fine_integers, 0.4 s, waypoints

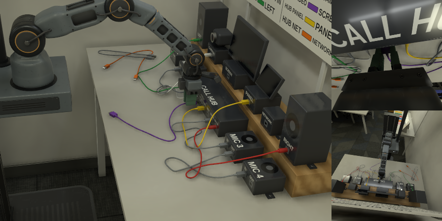R 631 -30 38, -1 -1 -100, -1 -100 1, 19. Base. Camera 131 -1450 889, 23 82 -51, 97 -25 4
63078,-2964,3800,31343,-121,-98,1883,0,0,0

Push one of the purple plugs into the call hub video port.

64533,-2946,3741,31338,-116,-35,0,-1,0,-2
